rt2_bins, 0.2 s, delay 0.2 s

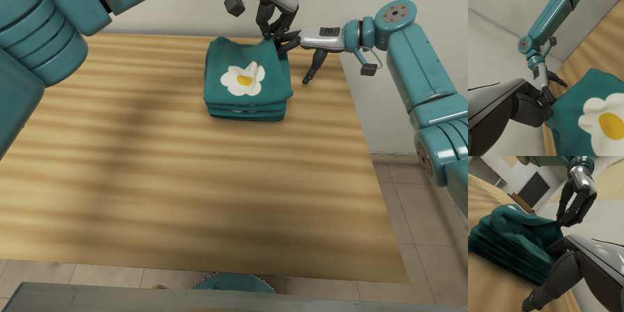R 681 -117 854, 12 43 -89, 24 86 45, 96, tips 15 -12 123, 21 97 126, 4 106 125. L 662 -49 948, 30 12 -95, -27 96 3, 0, tips 17 -48 121, 21 -57 126, 4 -45 120. Base. Camera 189 3 1221, 51 2 -86, 5 -100 0

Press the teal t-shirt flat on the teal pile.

0 128 130 130 128 128 128 0 128 128 128 128 128 128 128 128 128 128 128 128 128 128 128 255 128 128 128 128 128 128 128 128 128 128 128 128
